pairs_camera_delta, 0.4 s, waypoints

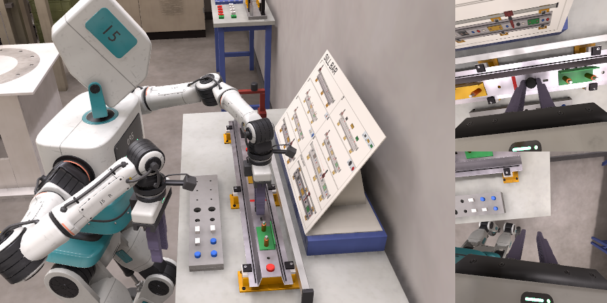R -156 228 1063, 3 84 55, -17 54 -82, 31. L 94 162 1360, 3 84 54, 6 54 -84, 28. Base. Camera 982, -3 -84 -55

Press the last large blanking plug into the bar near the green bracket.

R: position x=+1 y=+0 z=+0 rotation rx=+0.0 ry=+0.0 rz=+0.0 | L: position x=+0 y=-5 z=-3 rotation rx=+0.0 ry=-0.1 rz=+0.2 grip=-28 | base forward=+0 left=+0 turn_left=+0.0
